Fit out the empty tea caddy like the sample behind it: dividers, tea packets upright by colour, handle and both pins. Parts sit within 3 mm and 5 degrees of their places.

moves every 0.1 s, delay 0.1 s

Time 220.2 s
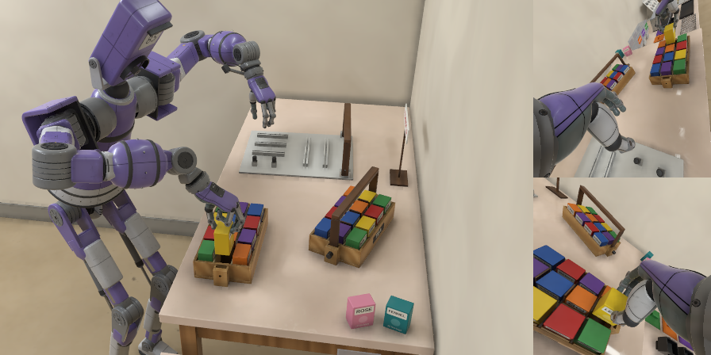C532 R475727552499600500599501484035t516520624i524570625m506570625r490543556e385664523 L498710676500600500443500582054t515488624i524419625m506419625r490460566e439674752

R500506500
R500506500
R500506500
R500506500
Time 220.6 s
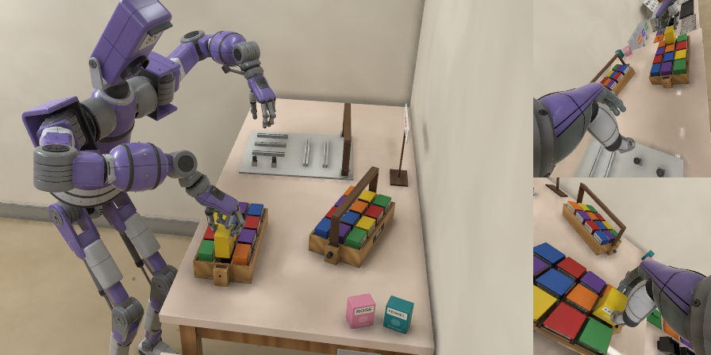C532 R475730552499600500599501484035t516520624i524570625m506570625r490543556e386665523 L498710676500600500443500582054t515488624i524419625m506419625r490460566e439674752

R500505500
R500505500
R500506500
R500506500
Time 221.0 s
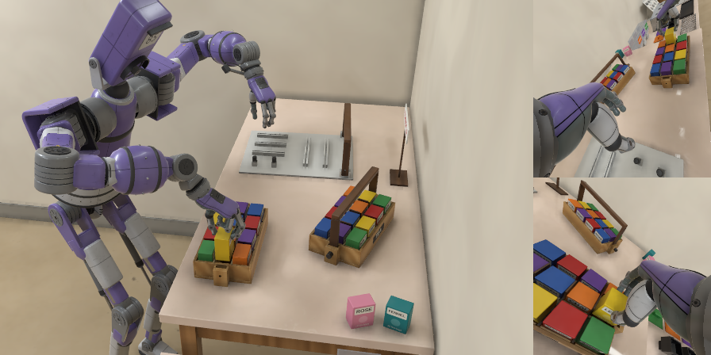C532 R475733552499600499599501484035t516520624i524570625m506570625r490543556e386666523 L498710676500600500443500582054t515488624i524419625m506419625r490460566e439674752

R500505500
R500505500
R500506500
R500506500
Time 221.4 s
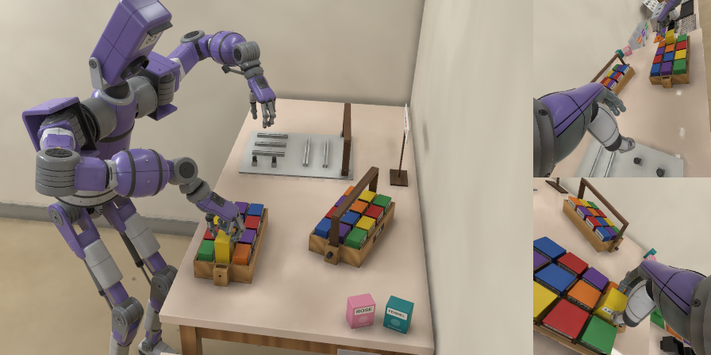C532 R475735552499600500599501484035t516520624i524570625m506570625r490543556e387668522 L498710676500600500443500582054t515488624i524419625m506419625r490460566e439674752

R500506500
R500506500
R500506500
R500505500e503500501
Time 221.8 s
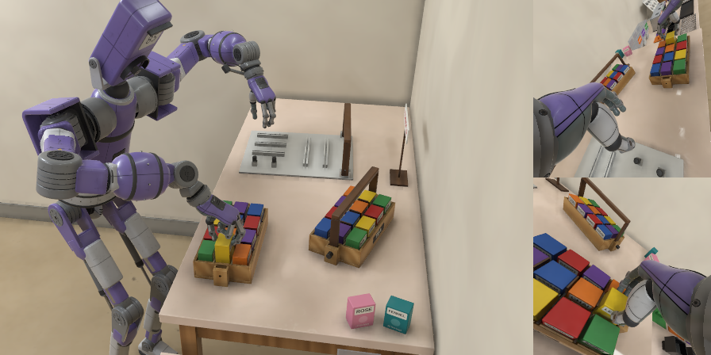C532 R475738553499600500599501484035t516520624i524570625m506570625r490543556e387669522 L498710676500600500443500582054t515488624i524419625m506419625r490460566e439674752

R500505500e502498501
R500505500
R500505500
R500506500
